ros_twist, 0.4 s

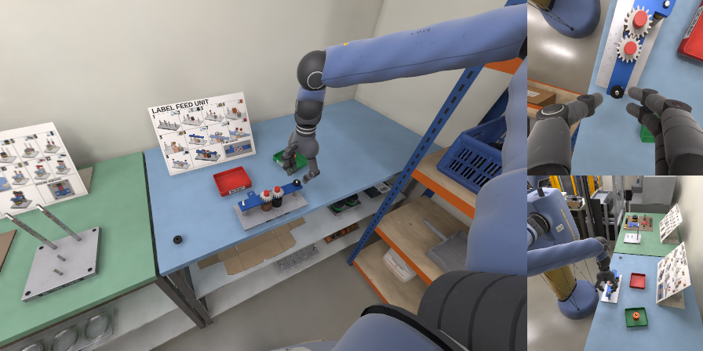R 624 -330 141, 0 0 -100, 93 37 0, 40, tips 0 -32 177, 15 31 178, -15 31 178. Base. Camera 134 -33 674, 68 -22 -70, -32 -95 0

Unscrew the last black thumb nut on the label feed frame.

twist: {linear: {x: 0.003, y: -0.002, z: -0.069}, angular: {x: 0.00, y: 0.00, z: -0.15}}
gripper: {position: 0.039}
thumb: {thumb_x: 0.000, thumb_y: 0.000, thumb_z: 0.000}
index: {index_x: 0.000, index_y: 0.000, index_z: 0.000}
middle: {middle_x: 0.000, middle_y: 0.000, middle_z: 0.000}
cmd_vel: {linear: {x: 0.000, y: 0.000}, angular: {z: 0.000}}
